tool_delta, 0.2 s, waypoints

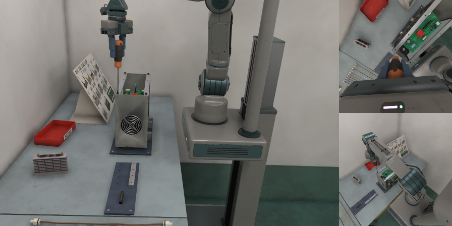R -180 237 1137, 0 100 0, 68 0 73, 31. Base. Camera 639, 2 38 93, 100 -6 0

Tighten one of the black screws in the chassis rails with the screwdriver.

R500501501500501501491 B500500500
